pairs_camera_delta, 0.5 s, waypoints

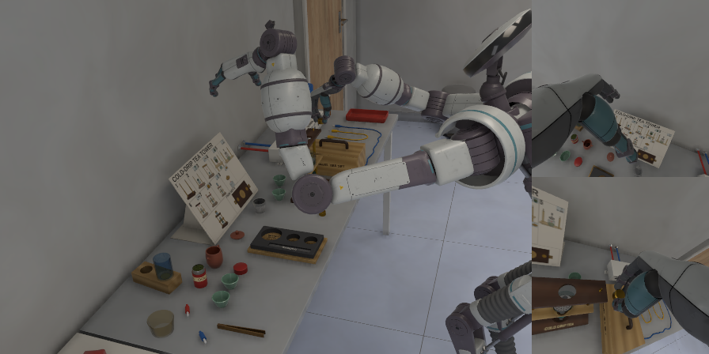R 228 -241 2314, 8 88 47, -61 -33 72, 19, tips 23 39 153, 33 79 155, 10 79 155. L -95 -297 1822, -6 40 92, 98 -17 14, 119, tips 21 14 152, 30 -130 154, 6 -130 154. Base. Camera 1189, -8 -88 -47

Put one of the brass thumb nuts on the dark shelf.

R: position x=-29 y=+17 z=-12 grip=-15 thumb thumb_x=+2 thumb_y=+12 thumb_z=-3 index index_x=-1 index_y=-9 index_z=-2 middle middle_x=+0 middle_y=-4 middle_z=-1 | L: position x=+0 y=+0 z=+0 thumb thumb_x=+0 thumb_y=+0 thumb_z=+0 index index_x=+0 index_y=+0 index_z=+0 middle middle_x=+0 middle_y=+0 middle_z=+0 | base forward=+0 left=+0 turn_left=+0.0
